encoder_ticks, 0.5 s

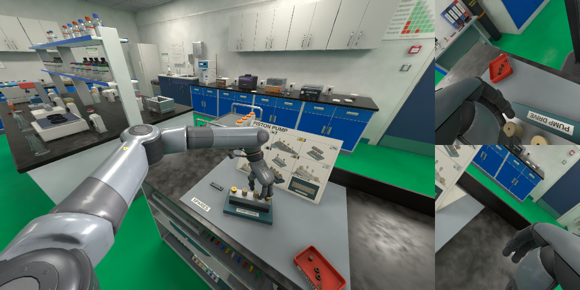R joints 36 126 -45 112 -76 41 -154, 489 -414 223, 0 1 -100, 97 -22 0, 56, tips 17 11 124, 27 83 125, 6 83 124, -16 83 121. L joints 85 48 -79 86 125 -72 -72, 562 52 122, 5 8 -100, 49 87 10, 26, tips 17 -26 123, 25 -69 125, 6 -68 124, -13 -40 66. Torso joints 605. Base. Camera 133 36 583, 78 34 -52, 40 -92 0
2456,3477,1540,3321,1180,2517,296,56,17,11,124,27,83,125,6,83,124,-16,83,121,3016,2598,1151,3023,3471,1224,1233,26,17,-26,123,25,-69,125,6,-68,124,-13,-40,66,605,0,0,2048

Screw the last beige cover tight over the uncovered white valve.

2455,3476,1541,3321,1177,2517,298,56,17,11,124,27,82,125,6,83,124,-15,84,121,3145,2747,927,3301,3201,1629,2032,26,16,-26,123,26,-69,125,6,-67,124,-13,-40,66,605,0,0,2048
